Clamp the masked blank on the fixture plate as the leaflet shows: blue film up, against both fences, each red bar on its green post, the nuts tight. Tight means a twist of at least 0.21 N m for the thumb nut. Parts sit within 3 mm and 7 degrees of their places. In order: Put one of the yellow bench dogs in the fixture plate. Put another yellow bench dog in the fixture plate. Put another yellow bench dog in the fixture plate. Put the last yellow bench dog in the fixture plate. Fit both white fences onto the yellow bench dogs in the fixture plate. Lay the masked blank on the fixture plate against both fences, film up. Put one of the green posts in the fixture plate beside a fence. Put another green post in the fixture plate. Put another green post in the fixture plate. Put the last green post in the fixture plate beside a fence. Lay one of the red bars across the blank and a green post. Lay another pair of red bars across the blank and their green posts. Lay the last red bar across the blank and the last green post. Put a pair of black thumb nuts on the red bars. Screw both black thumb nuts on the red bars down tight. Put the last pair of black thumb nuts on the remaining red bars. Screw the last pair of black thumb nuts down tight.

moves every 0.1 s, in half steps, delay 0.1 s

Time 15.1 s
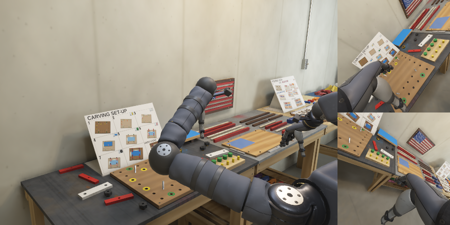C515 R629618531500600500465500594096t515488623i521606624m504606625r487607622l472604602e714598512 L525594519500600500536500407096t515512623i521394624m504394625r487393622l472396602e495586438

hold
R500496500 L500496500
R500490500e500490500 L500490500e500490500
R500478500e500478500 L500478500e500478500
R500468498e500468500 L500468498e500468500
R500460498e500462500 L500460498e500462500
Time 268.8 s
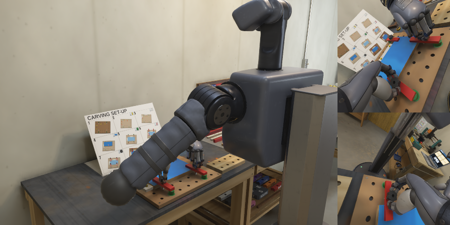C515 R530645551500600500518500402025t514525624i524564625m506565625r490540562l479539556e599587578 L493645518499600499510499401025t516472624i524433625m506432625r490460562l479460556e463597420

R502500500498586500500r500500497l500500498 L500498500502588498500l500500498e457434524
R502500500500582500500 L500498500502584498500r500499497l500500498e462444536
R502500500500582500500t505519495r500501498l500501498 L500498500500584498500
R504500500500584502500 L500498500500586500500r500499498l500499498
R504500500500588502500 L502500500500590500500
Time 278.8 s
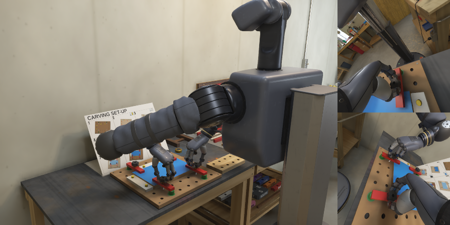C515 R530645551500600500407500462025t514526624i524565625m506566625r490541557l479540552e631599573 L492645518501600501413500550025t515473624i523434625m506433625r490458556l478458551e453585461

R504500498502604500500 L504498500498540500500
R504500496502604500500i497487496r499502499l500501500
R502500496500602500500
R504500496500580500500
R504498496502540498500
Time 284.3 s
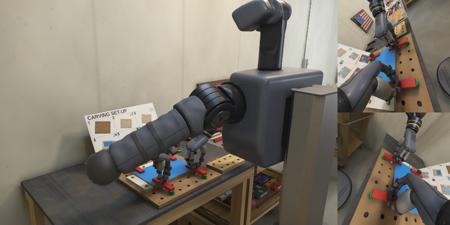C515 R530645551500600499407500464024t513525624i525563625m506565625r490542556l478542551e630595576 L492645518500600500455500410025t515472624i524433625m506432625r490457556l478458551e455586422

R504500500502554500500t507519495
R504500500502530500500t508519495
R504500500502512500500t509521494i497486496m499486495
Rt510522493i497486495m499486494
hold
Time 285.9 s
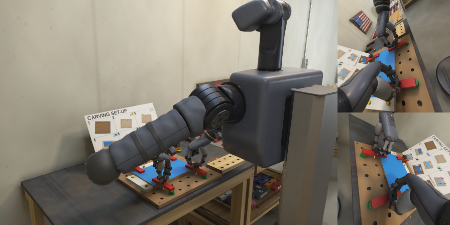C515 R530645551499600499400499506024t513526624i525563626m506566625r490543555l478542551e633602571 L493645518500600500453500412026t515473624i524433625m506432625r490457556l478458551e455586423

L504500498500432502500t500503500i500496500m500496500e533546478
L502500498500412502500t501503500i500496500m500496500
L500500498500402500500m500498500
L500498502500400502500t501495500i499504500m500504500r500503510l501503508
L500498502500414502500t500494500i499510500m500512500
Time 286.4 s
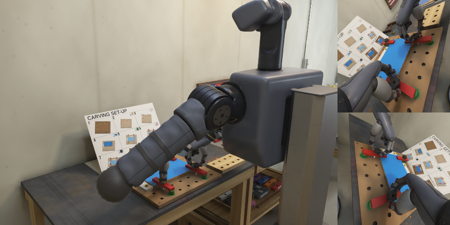C515 R530645551499600499400499506024t514526624i525564626m506565625r490543555l478542551e633602571 L493645517501600500516500401035t515478625i525428625m506427626r490457556l478458551e464598419

L502498500500436502500t500494500i499506500
L502500498498466502500t500498499i500501499m500501499l500500502
Rt512522493i496484494m500487495 L502500496498492502500t502486496i499504498m500504496r500499500l500499500
L502500496498504502500t503476493i498510497m499510495r500500497l500500498
Lt504472490i498514496m499514494l501500497
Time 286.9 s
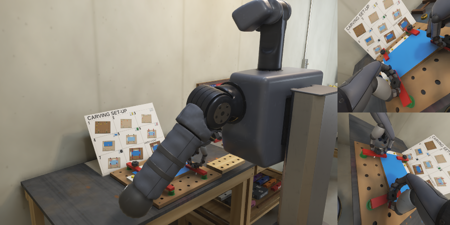C515 R530645551499600499400499506024t514526624i525564626m506565625r490543555l478542551e633602571 L493645518500600500560500420027t514475625i524433625m506432626r490460566l479461559e475612425

Lt503471489i498516495m499515494r500500497l501500497
L500498500500502500500t503471489m500515494r500500497l501499497
R504500498502506498500 L500498500500514500500i497516495
R504500498500512498500 L500498498500532500500r500499497l500500498
R504500498500520498500 L502500498500562500500r500499497l500500498
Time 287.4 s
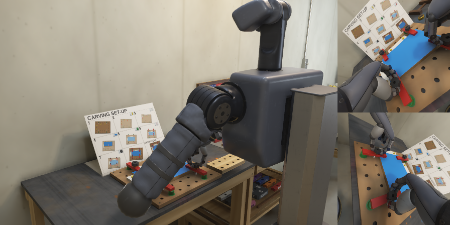C515 R530645551499600500400499506024t516525624i524564626m506565625r490543555l478542551e632602570 L493645518500600500557500418024t515472624i524433625m506433625r490460561l479460555e474611424

R504500498502528498500 L502500500500588500500
R504500498502532498500 L502500498500598498500
R504500498500534500500 L502500498500596498500r500499498l500499498
R506500500500532500500 L502500498500592498500
R506500498500530498500 L502498498502588498500
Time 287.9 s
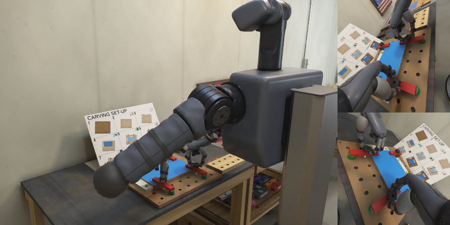C515 R530645551499600500404499528024t516525624i524564626m506566625r490543555l478542551e631607566 L493645518499600499491499400024t515472624i524433625m506433625r490459558l479460553e459591420

R504500498502528498500 L502500500502586498500
R506500502502524498500t504521493m499485493 L504500500500590500500r500498499l500499500
R506500502502516498500 L504498500500594500500
R506500504502510498500t501520494m499484493 L504500500498598498500
Rt497517495m500483493 L504498498498598500500
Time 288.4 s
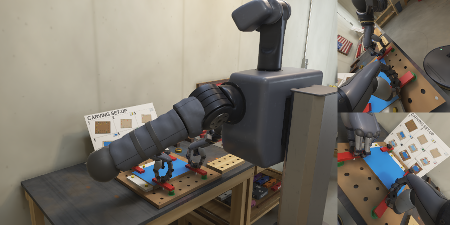C515 R529645550498600499414499551019t523530623i524562625m506566625r490543555l478542551e628612562 L492645518499600500415500448024t515472624i524433625m506433625r490457556l478459551e454588432

L506498498500578500500
Rt496517495 L506498498500554500500
Rt495517495m499484494 L506498498500528500500
R510498503502500498500
Rt494516495i498488496m499485494 Lt499470488m500513495
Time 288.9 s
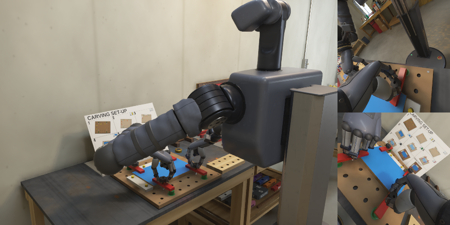C515 R529645550498600499415499552019t523530623i524561625m506566625r490543555l478542551e628612561 L492645518500600500400500507024t518472624i523433625m505434625r490457556l478458551e454591447

Rt493515495
R510500505 L506498496500502502500
Rt492514496i498489496 L506498496500506502500
L506498496500514500500t498470488
Rt491513496i498490496 L506498496498524500500
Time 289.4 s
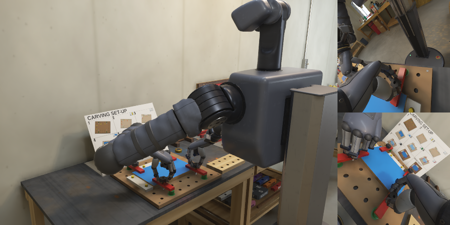C515 R529645550498600499415499552019t522529624i524561625m505566626r490543555l478542551e628612561 L492645518500600500401500510024t518472624i523433625m505434625r490457556l478458551e454591447

Rt490513496m501485494 L506498498498532500500
L506498498500536502500
Rt489513496i498491497m500486494 L506498496500538502500t497470488i499516495e502494530
L504498496500538500500
L504498496500536500500
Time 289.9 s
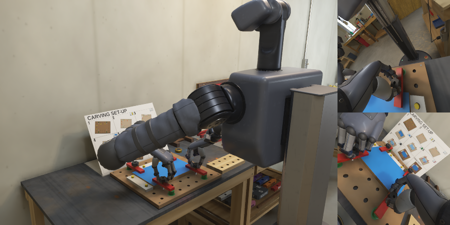C515 R529645550498600499415499552020t521529624i524561625m507566626r490543555l478542551e628612561 L492645518500600500408500540024t518472624i523433625m505434625r490457556l478458551e455591455

Rt488514495 L504498496500528502500
L506498498500520502500t495470488i498514496
Rt487513495
Rt487514495m500485494
Rt487515494 Lt493470488
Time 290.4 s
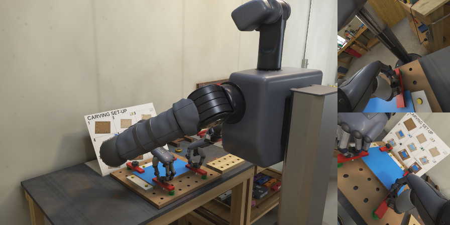C515 R529645550498600499415499552020t520529624i524561625m507567626r490543555l478542551e628612561 L492645518500600500417500556023t518472624i524435625m505434625r490457556l478458551e456590460

Rt487516494i498490496m499484493
Rt487517494 L506500500500504502500
L506500500500514502500
Rt487518494m500483493 L506498500500524500500
L506498500500530500500t491470488
L508500500500530502500e499488524
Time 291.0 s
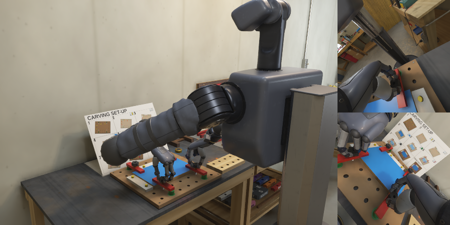C515 R529645550498600499415499552020t520529624i523560625m507566626r490543555l478542551e628612561 L492645517501600500424501565023t519472624i524435625m505434625r490457556l478458551e456590462

L508498500500520502500
Rm499486494
Lt489470487i499512496m502513495
Rt487517494i499491497m499485494
Rt491511496i499494498m500488496
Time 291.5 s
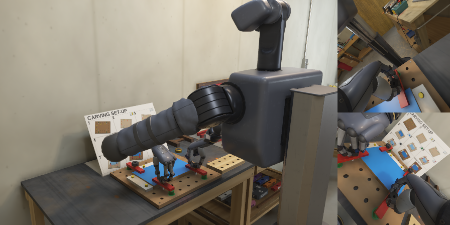C515 R529645550499600499415499553020t520529624i523561625m507567626r490543555l478542551e628612561 L492645517500600500431500573023t518473624i524436625m505434625r490457556l478458551e456589465

R510500505t497503499i500498499m500496499
R508500504t500499500i499501500m500501500
Rt499498500i499502500m500502500 Lt488470488i498510497m500512495
R506500502t498496500i499502499m500503499
Rt498495500i500504499m500503499
Rt497493500i500509500m500504499r500499502l500499501
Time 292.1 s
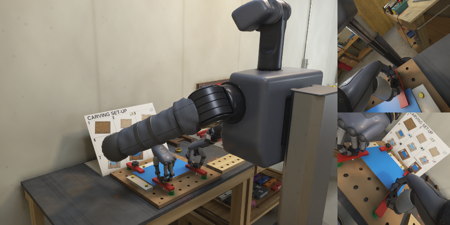C515 R530645550499600499415499552026t520526624i524565625m507570626r490543555l478542551e628612561 L492645517500600499431500573023t518473624i524436625m506434625r490457556l478458551e456589465

Rt497496501i500509501r500498506l501498505
R504500500500496500500t497498500m499501500r500498504l501499504
R504500502500482500500t498500500i500501500r500498506l500499503
R504498504500464500500t498500500i500499500r500499505l501498503
R504498506500444500500
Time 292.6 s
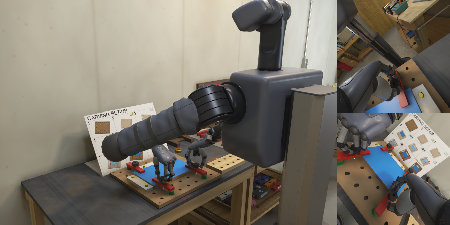C515 R530645550499600500412500547038t516521624i524574625m506574625r490541561l478540555e629611562 L492645517500600499431500573023t518473624i524436625m506434625r490457556l478458551e456589465

R502500504500430500500l501499502
R502500504500424500500r500500501
R500500504500426500500t500504500i500495500m500495500r500500501l500501502
R500498504500438502500t500511500i500488500m500488500
R500498502498456502500t500509500i500491500m500491500
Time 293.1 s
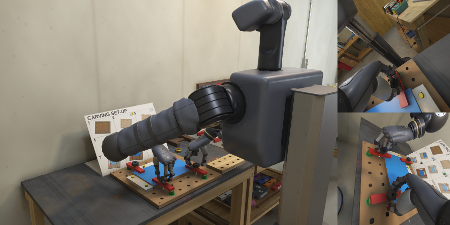C515 R530645552500600500401500487036t515521624i524572626m506572625r490540565l479538558e632599573 L492645517500600499431500573023t518473624i524436625m506434625r490457556l478458551e456589465

R502498500498476500500t500507499i499497499m500499499r500500499l500501500e493482512
R502500500500492500500t501518494i498491496m500497497r500500497l500500498
Rt501529489i498486495m500491495
Ri498485495r500500497l501500497
Rt501529489i498482495m500488496r500500497
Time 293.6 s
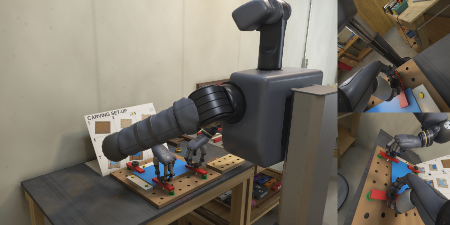C515 R530645552500600500406500466025t516528624i524568625m506566624r490540563l479539558e631594576 L492645517500600499431500573023t518473624i524436625m506434625r490457556l478458551e456589465

R500498498500502500500l501501497
R500498498500508500500r500500497 L508500500502506500500
R502498498500516500500l500500498 L508500500502512500500e497488510
R502498500500528500500r500501497l500500498 L508498500500518500500e495480518
R502498500500538500500 L506498500500522500500e499486520
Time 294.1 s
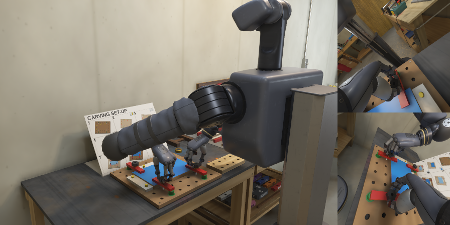C515 R530645552500600500404500472024t515527624i525567625m506565624r491540559l479540554e631595575 L492645517500600500434500575023t518473624i524436625m506434625r490457556l478458551e456587466

R504498500500542502500 L508500500502524500500e499484522
R504498502500542502500t506529489r499501498l500501499 L508500500502524500500e497478522
R502498502500534500500 L508500500500520500500
R502498504502524498500t511528489m498485494r499501499l500501499 L506500498500516500500
R502498502502512500500
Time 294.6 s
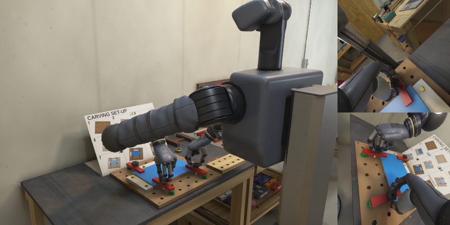C515 R530645551499600499400499507023t509529623i526566625m507567625r490542557l479541552e633601571 L492645518500600500448500586024t514473624i524435625m506434625r490457556l478458551e455583471

Rt513528490m499487495r500502499l500501499
hold
Rt514527490m500489495
R502498500500504498500
R502498500500514498500
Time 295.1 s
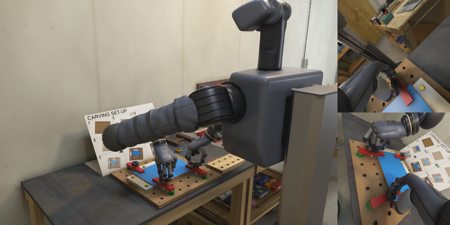C515 R530645552499600500401499512022t510529623i526566625m505565624r490543556l478542551e633602570 L492645518500600500451500587024t514473624i524435625m506434625r490457556l478458551e455583471

R504498500500524500500t514527490i495484495m500490496
R504498500500530500500
R504498498500528500500t516526490i495483494
hold
R502498498502506500500
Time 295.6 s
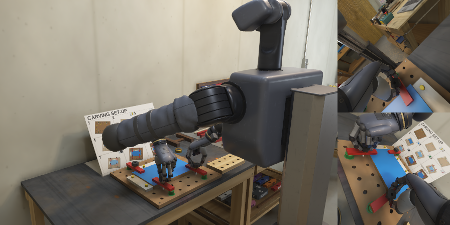C515 R531645552499600499405499532022t510529623i525567626m506564624r490543556l478542551e632606567 L492645518500600500451500587024t514473624i524435625m506434625r490457556l478458551e455583471

hold
Rt518527489i496482494
Li498512496m501510496
hold
R504496498
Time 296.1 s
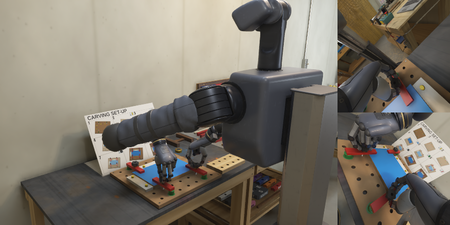C515 R531645552499600500405499532022t510529623i525567626m506564624r490543556l478542551e632607566 L492645518500600500451500587024t514473624i524434625m506434625r490457556l478458551e455583471

R504496496
hold
Rt518527489i496480493 Lt494469487i498513496m501511496
hold
Rt515526490 Lt496470488m500510496
Rt509513497i497491498m500495499 L504498496t496485496i499506499m500505499
Rt500499500i499500500m500501500 Lt499500500i499500500m499500500
Rt500498500i500502500m500502500 Lt499502500i500498500m500498500
Rt501497500i500503500m500502500 Lt499502500i500497500m501497500
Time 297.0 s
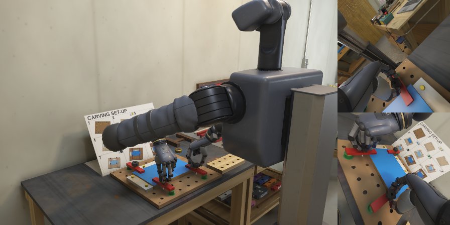C515 R531645552499600500405499532025t510528624i525569626m506566625r490543556l478542551e632607566 L493645518501600500451501587027t515475625i524434625m505434625r490457556l478458551e455583471

Rt501497500i500503500m500503500 Lt499502500i500496500m501496500
R502498500t502492500i499506499m500507499r500498502l500499502 Lt499505499i500494500m500494500r500502502l500501502
Rt503493501m501508500r500499504l500499503 Lr500501504l501502503
Rt503495501i499501500m501504501r500498507l501498506 Lt500503499m500497500r500503504l501502505
Rl500499504 Lt501500500r500501505l500501503
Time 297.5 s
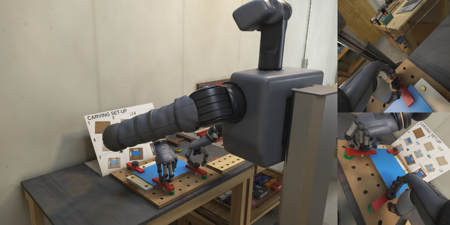C515 R531645552499600500406499533040t513520624i525576625m506575625r490542559l478541553e632607566 L493645517500600500452500588040t514482624i524427625m506427625r490458559l478460553e455583471

Rt502500500i499498500m500499500r500500504l500500503 Lr500500504l500500502
Rr500500502l500500502 Lr500500504l500500502
Rt501500500r500500502 Lt500499500
R500498500 L500498500r500500502l500500502
Rr500499501l501500501 Lr500500502
R500488498r500499501 L500488500l501500502e496488502
